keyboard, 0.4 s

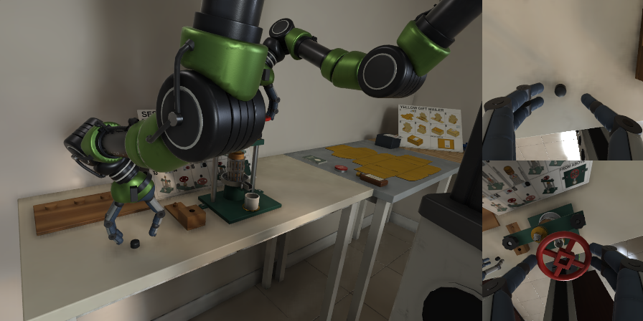R 55 130 850, 0 100 0, 91 0 42, 78, tips 0 -47 145, 12 47 146, -12 48 147. L -217 386 572, 1 100 0, 93 -1 38, 56, tips 0 37 145, 12 -37 147, -12 -36 146. Base. Camera 1242, 2 31 95, 100 -8 0

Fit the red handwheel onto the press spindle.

R> a34 f10 w7 q4 x14
